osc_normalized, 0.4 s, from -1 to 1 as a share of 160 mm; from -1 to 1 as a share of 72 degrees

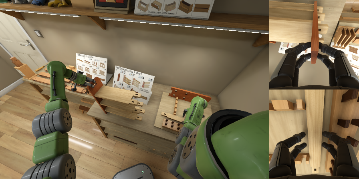R 341 -567 827, 0 -1 -100, -77 64 0, 46, tips 18 -31 146, 18 31 147, -18 31 146, -18 -31 147. L 722 115 1112, 26 -47 -84, 62 75 -23, 9, tips 18 13 145, 18 -12 145, -18 -13 146, -18 13 146. Base. Head -18 48. Camera 103 -27 1654, 64 -21 -74, -31 -95 0

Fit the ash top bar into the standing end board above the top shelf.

[-0.003, 0.003, -0.056, 0.003, 0.004, -0.009, 0.26, 0.000, 0.000, 0.000, 0.000, 0.000, 0.000, 0.000, 0.000, 0.000, 0.000, 0.000, 0.000, 0.000, 0.000, 0.000, 0.000, 0.000, 0.000, 1.00, 0.000, 0.000, 0.000, 0.000, 0.000, 0.000, 0.000, 0.000, 0.000, 0.000, 0.000, 0.000, 0.000, 0.000, 0.000, 0.000, 0.000]
